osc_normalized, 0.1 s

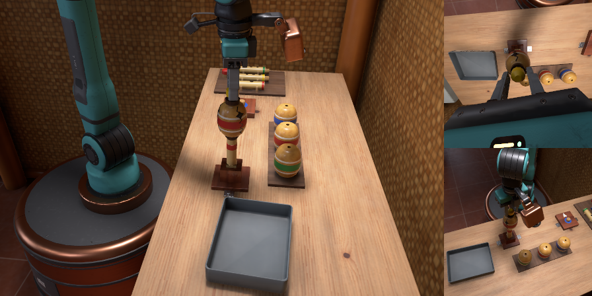R 414 -391 247, 0 1 -100, 10 99 0, 36. Camera 280 -1140 616, 12 82 -56, 99 -15 0

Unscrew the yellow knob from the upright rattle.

[0.000, 0.000, 0.000, -0.005, 0.003, -0.323, 0.35]
